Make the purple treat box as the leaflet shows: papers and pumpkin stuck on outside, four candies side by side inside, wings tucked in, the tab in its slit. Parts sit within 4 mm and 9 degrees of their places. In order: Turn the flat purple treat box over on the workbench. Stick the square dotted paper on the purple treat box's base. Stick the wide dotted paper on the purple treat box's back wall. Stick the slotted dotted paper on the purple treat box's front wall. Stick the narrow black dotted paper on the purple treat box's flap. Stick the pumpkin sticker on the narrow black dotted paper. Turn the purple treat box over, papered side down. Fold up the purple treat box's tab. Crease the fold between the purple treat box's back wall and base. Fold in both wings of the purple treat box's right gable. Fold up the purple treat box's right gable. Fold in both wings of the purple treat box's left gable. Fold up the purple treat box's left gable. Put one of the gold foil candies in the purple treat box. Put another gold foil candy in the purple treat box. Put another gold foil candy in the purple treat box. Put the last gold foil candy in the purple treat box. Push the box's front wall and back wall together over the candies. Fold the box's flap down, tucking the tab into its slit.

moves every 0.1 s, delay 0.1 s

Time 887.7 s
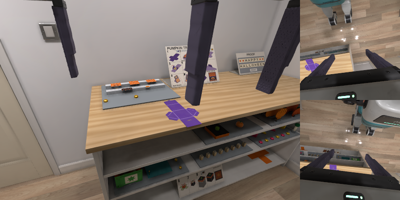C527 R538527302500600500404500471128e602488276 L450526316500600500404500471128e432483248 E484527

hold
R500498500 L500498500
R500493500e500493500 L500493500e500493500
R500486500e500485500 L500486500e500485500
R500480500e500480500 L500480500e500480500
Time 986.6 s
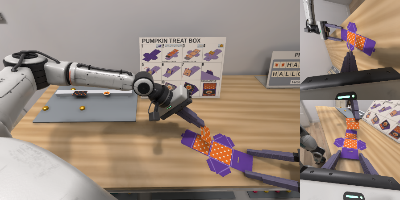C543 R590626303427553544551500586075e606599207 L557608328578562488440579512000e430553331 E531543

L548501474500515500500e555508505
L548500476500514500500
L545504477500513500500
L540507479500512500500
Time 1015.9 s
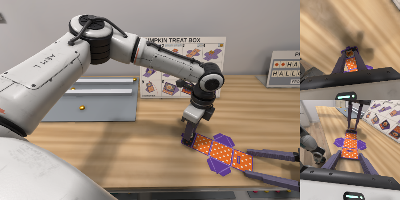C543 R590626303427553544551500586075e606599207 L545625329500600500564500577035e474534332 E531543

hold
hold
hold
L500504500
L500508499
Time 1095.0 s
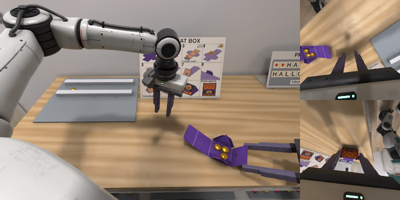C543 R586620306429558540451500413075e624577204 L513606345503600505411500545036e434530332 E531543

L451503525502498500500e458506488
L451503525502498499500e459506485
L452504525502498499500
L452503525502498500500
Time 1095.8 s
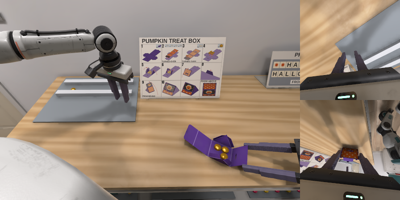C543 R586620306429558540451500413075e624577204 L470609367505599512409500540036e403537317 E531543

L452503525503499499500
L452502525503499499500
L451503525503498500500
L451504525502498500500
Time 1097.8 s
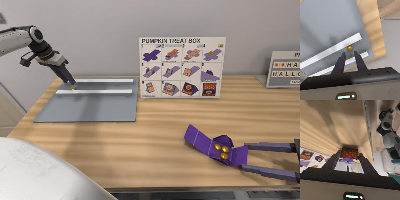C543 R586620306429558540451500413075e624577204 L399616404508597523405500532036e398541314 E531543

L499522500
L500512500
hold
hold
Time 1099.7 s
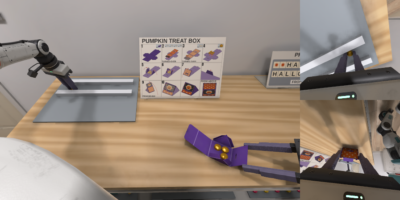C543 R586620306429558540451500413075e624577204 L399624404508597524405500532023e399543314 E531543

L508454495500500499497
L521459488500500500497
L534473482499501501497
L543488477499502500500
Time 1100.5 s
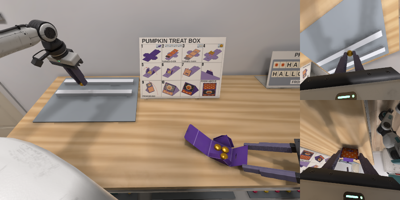C543 R586620306429558540451500413075e624577204 L425606389508597525406499534023e390541304 E531543

L549500473
L550500473499502499500
L550499473
Re500500499 L549500473e510494512
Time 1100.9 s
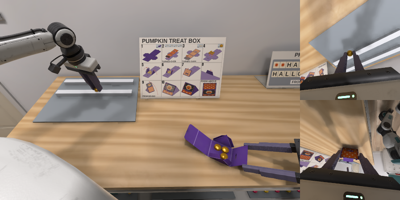C543 R586620306429558540451500413075e624577204 L447606378509597524407499537023e390541305 E531543

L549499473500502499500e513492514
L549498473
L549500473499502500500
L549500474499502500497
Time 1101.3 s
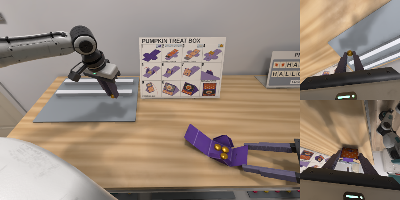C543 R586620306429558540451500413075e624577204 L468605366510597524408500538023e396538311 E531543

L549499473
L549499473e532489523
L549499473499501499500e534487522
L549499474500502499500
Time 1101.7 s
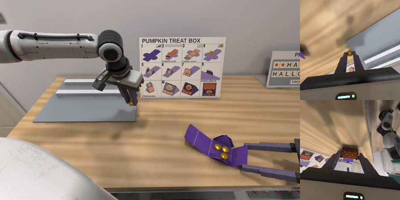C543 R586620306429558540451500413075e624576204 L492605353510597523408500540023e412533324 E531543

L549499474500502500500
L549499473499502500500
L548499473e548491514
L548499474500501499500
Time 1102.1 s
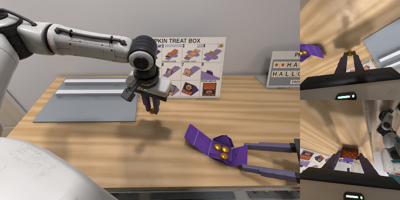C543 R586620306429558540451500413075e624576204 L514604341510597523409499542023e433529332 E531543

L549499474500502499500
L549499473
L549500473500502499500
L549503474e554498496
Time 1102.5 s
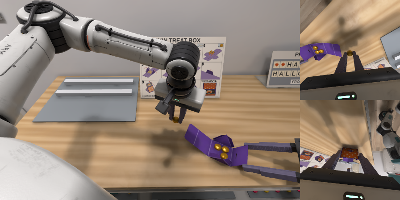C543 R586619306429558540451500413075e624576204 L535604330511597523410500544023e456528334 E531543

L549506475500502499500e554500492
L549508475500503499500e551504489
L546513476500503499500e547509487
L543519478500503499500e544513485
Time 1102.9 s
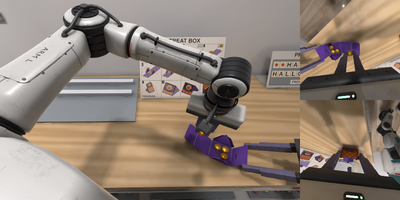C543 R586620306429558540451500413075e624576204 L554607320511597522411499546023e474528331 E531543

L532528484
L515538493
L504533499
L500517501
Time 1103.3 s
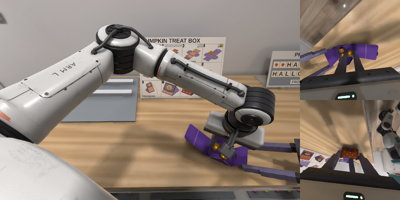C543 R586620306429558540451500413075e624576204 L565620314511597522412499548023e489536326 E531543

hold
hold
hold
hold
hold
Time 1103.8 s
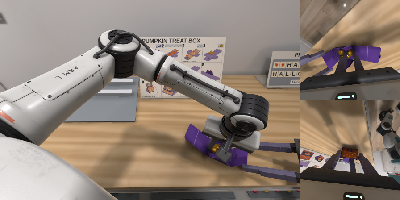C543 R586620306429558540451500413075e624577204 L565623314512597522412500548023e489539326 E531543

L499509500
L499516499
L499513499
hold
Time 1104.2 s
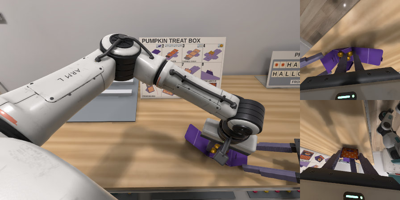C543 R586620306429558540451500413075e624576204 L565627314512597522412500548023e489541326 E531543

hold
hold
L500500500500500500506
hold
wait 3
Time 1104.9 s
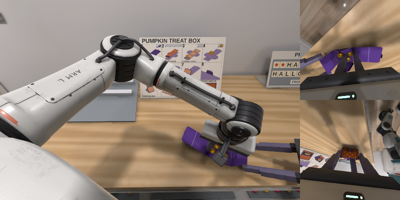C543 R586620306429558540451500413075e624577204 L565627314512597522412500548026e489541326 E531543

hold
L500500500497501498500
L500499499491501495500
L499498500487502493500e475503512
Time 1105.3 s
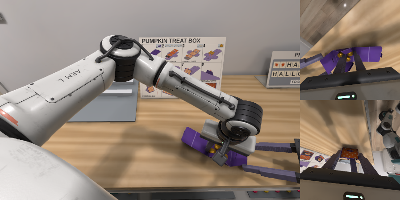C543 R586620306429558540451500413075e624577204 L565627314514597521413502549029e488542326 E531543

L499497500486502492500
L499497500486502492500
L499498499486502492500
L499498500486502492500
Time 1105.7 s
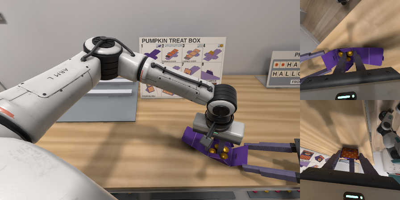C543 R586620306429558540451500413075e624576204 L564626314525597500415522549029e476544331 E531543

L499498500486502492500
L502499499489501494500
L506500497
L508500495
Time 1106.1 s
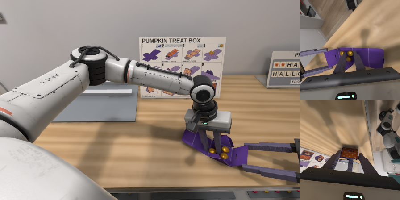C543 R586620306429558540451500413075e624576204 L565625314535591480420541544029e467551333 E531543

L509501494500500500500
L507501497
hold
L499492500502500503500
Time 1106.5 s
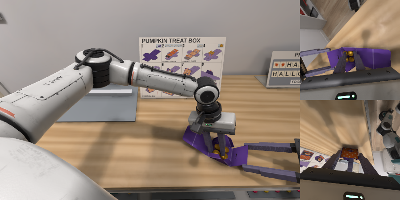C543 R586620306429558540451500413075e624576204 L568625312535591480420541544029e470552332 E531543

L495478502505500509500
L495467503507500513500
L496464502508500514500e527466491
L497472501506500511500e522472492
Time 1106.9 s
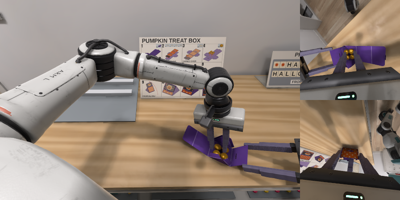C543 R586620306429558540451500413075e624576204 L566617313525596486416529546029e475544332 E531543

L499487500503500506500
hold
hold
hold
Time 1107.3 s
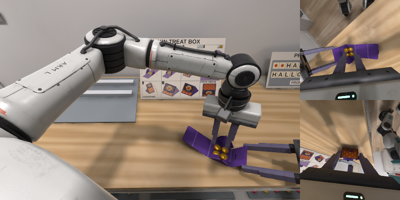C543 R586621306429558540451500413075e624577204 L566611313515599492414517548029e482538329 E531543

hold
R500500500500500500513 L500500501500500500471
hold
L500500500
hold
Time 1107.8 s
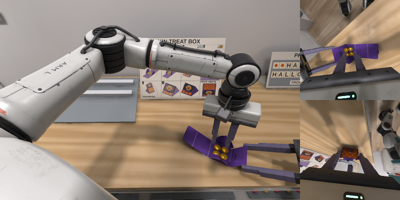C543 R586621306429558540451500413075e624577204 L566611313515599491414517548029e482538329 E531543

hold
hold
R503502498500500501500 L492498506499500498500
R508505496501500502500 L477495518498500495500
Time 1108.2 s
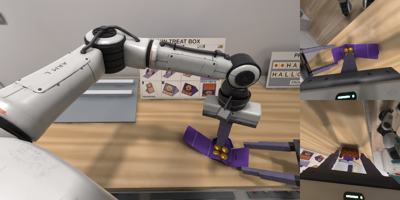C543 R587621305429558540451500413088e624577204 L564611314516598491414518548000e479538330 E531543

R512507494501500502500 L465493528496500493500
R513507493501499502500 L462494529495500493500
R514507493502499502500 L465498525495500491500
R514508493502500503500 L470504520494500489500e445511503
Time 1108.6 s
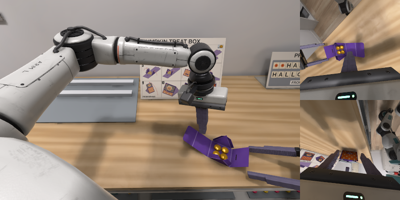C543 R592624303427555540451500413088e624578203 L551608324526596486416529546000e462540335 E531543

R510506494 L474509517492500487500
L476513515491500486500
R501500500500499500500 L477516513491500486500
L477517512492500485500
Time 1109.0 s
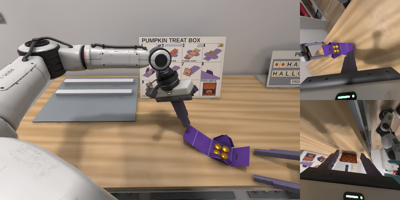C543 R595624301426553541451500413088e623578202 L539611331544586475424551541000e439546334 E531543

L483513510494500488500
L492506505
R500500500 L499501501
hold
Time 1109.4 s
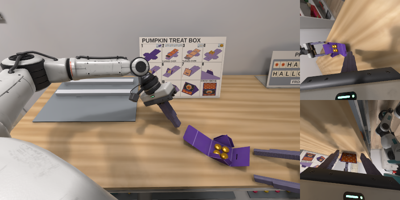C543 R595624301425553541452500412088e623578203 L534616335555578470432563538000e426554330 E531543

hold
R500500500500500500460 L501514499499500498500
R500500500500500500460 L505527497498500497500
R500500500500500500460 L510527494498500497500
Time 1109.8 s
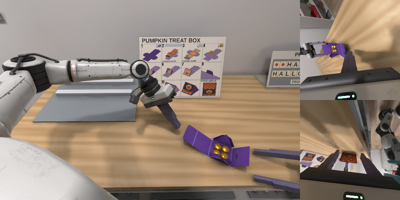C543 R595624301425553541452500412088e623578203 L534620334556576469433564537000e426555330 E531543

L515517492499500497500
R500500500500500500460 L519507489498500496500
R500500500500500500478 L520500489497500495500e510506501
L513498493e506501501
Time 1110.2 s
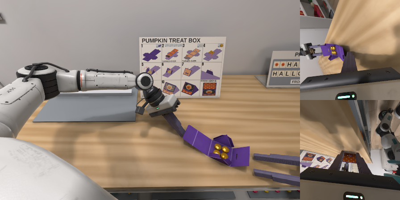C543 R595624301426553541452500412048e623578203 L541626330561572466437569535000e430561330 E531543

R499500501 L505499498
R493500504
R486499507 L500499500
R484499508 L503494498499500499500
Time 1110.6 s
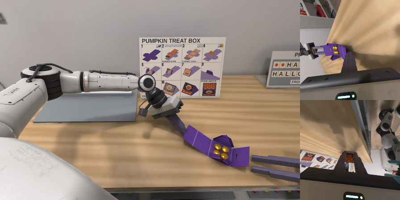C543 R592625303425553541452500412030e623579203 L544626329562571466438571534000e432561330 E531543

R486499508 L506489497499500497500
R490497506 L507487496499500497500
R494495503 L508486495498500497500
R496493502 L513484493497500495500
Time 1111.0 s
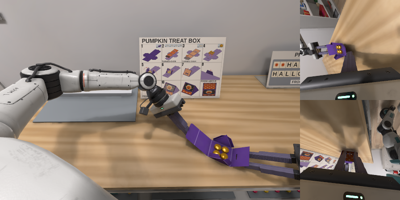C543 R588624305426553541452500412030e623579205 L546621328564568465441573533000e432561330 E531543

R494492503 L518484490496500493500
R492492505 L522487488
R491493505 L524492487499500498500
R491495505 L521495488
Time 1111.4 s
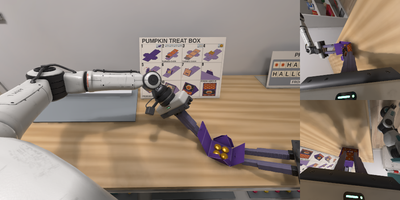C543 R584620307426553541452500412030e623579206 L556615322569562462446579530000e437563331 E531543

R491498505 L516496491e512496503
R491501505 L514497493
R491503505 L513499493
R492505504 L513501493
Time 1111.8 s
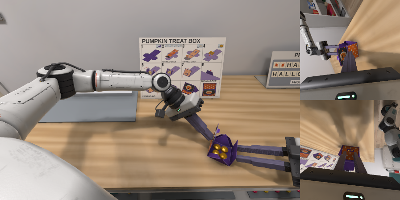C543 R580620309426553541452500412030e622579207 L562614319569562462446579530000e442562332 E531543

R494506503 L512502493
R496506502 L510503494
R497506502 L509503495
R497506502 L508503495
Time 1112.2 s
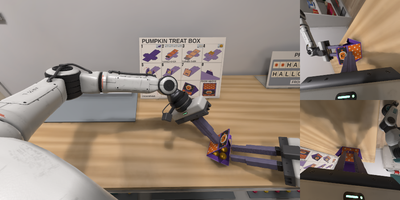C543 R578623310425553541452500412030e621580208 L566615317569562462446579530000e446563332 E531543

R498505501 L507503496
L506503497
R500501500 L505503498500500499500
L503502498498500495500
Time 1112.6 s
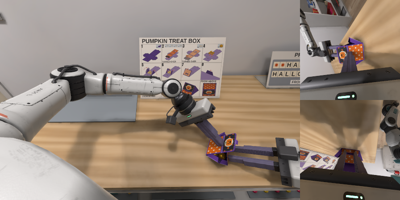C543 R578624310425553541452500412030e621581209 L569617315569561462447579530000e449564332 E531543

L501501499495500491500
L501501500493500489500
L501501500494500490500
L501501500497499494500
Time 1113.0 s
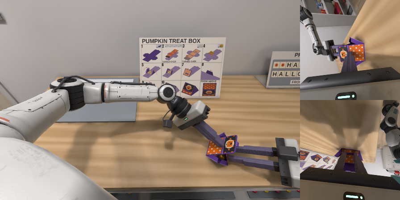C543 R578624310426553541452500412030e621581209 L570617315576549457457587524000e446571329 E531543

hold
L500500500500500499500
hold
hold
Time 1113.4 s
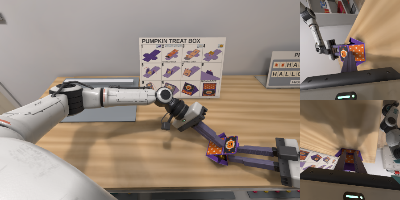C543 R578624310426553541452500412030e621581209 L570617315578545457461589522000e445575328 E531543

L500500500500500501540
hold
L500500499500500500500
hold
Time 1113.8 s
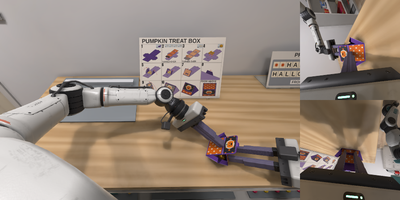C543 R578624310426553541452500412030e621581209 L570617315578546457460589522001e445574328 E531543

hold
hold
hold
hold
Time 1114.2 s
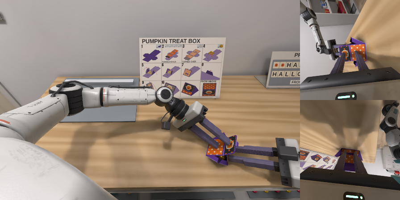C543 R578624310426553541452500412030e621581209 L570616314578545457461589522039e445575328 E531543

R499500501
R498500502 L500501500501500503500
R496500502 L500499500502500505500
R496501502 L501496500503500505500
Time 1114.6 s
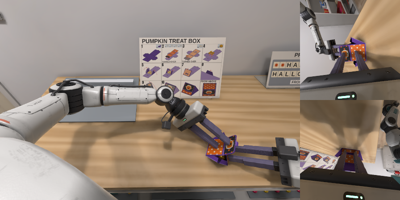C543 R577624311426553541452500412030e621581209 L570616315577548458457587523040e445572329 E531543

R496500502 L501495500503500505500e506482508
R497500502 L501497499504500507500
R499500501 L501499499505500508500
L502500499505500509500
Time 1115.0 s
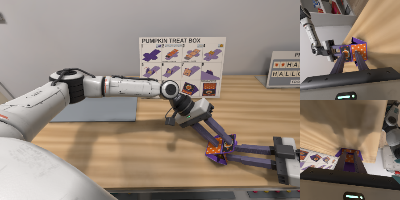C543 R576624311426553541452500412030e620581209 L570614314571558461449581528040e448564332 E531543

L502501500505500509500
L501501500505500509500
L501502499505500509500
L501502499505500509500
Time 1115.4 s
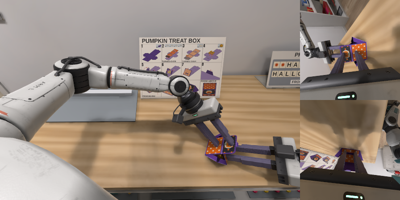C543 R576624311426553541452500412030e621581209 L571615314564569465440573533040e453558333 E531543

L501502499505500510500
L501502499506500512500
L501503500508500515500
L501504500508501515500
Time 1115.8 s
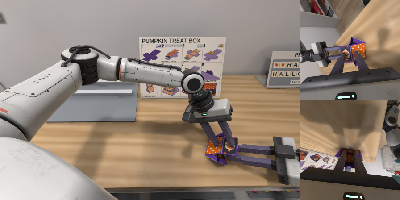C543 R576624311426553541452500412030e621581209 L571616314551581472429558539040e461551334 E531543

R502500499 L500505500507500513500
R510500494 L500505500506500510500
R520500489 L500504500505500508500e518488496
R523500488 L499504500504500506500e514490496
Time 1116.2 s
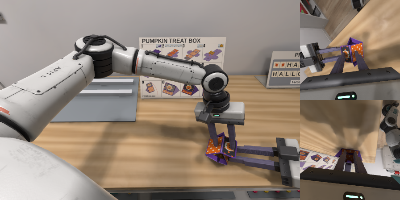C543 R579624310426553541452500412030e621581209 L572617314536591481420540544040e473544332 E531543

R520500489 L499504500503500505500
R511501493 L498505501502500505500
L498504501
R500500500 L498504501501500502500
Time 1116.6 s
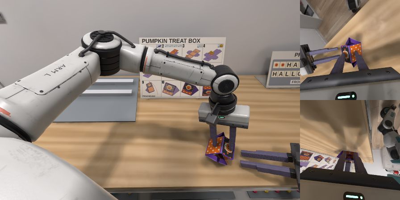C543 R586624306426553541452500412030e622580205 L571619314528595485417532545040e478540331 E531543

L498504501
L499503501
L499503501
L499502501
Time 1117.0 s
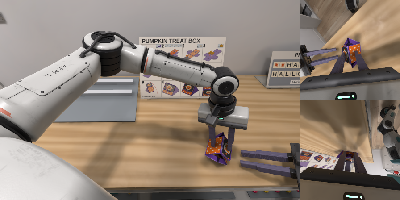C543 R586624306426553541452500412030e622580205 L570620315527595485417531546040e478541331 E531543

L499502501500500499500
L499502500500500500500
L500502500500500501500
L501501499501500502500
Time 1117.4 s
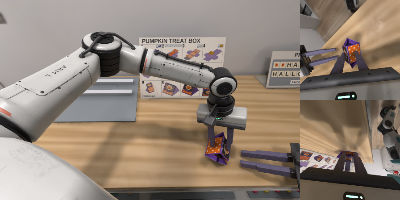C543 R586624306426553541452500412030e622580205 L570621315527595485416531546040e478541331 E531543

L501501499501500502500
hold
hold
hold
hold
